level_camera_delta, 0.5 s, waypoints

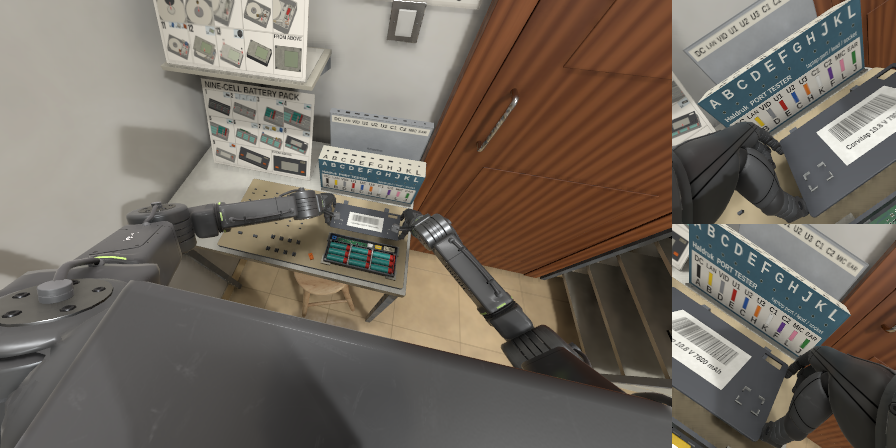R 212 643 355, -17 98 5, 24 -1 97, 41, tips 11 3 104, 12 76 105, 5 37 63, -8 34 55, -18 33 50. L -14 643 410, 18 98 -4, -24 0 -97, 40, tips 12 -3 104, 12 -76 105, 5 -37 62, -8 -34 56, -18 -33 50. Base. Head 12 60. Camera 695, 0 87 50, 100 0 0

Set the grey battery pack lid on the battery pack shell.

R481501398500500500498t502502501i501500500m500500500r500500501l500500500 L483500398499500500500t503500500i502500500m500500500r500500500l500500500 B500500500
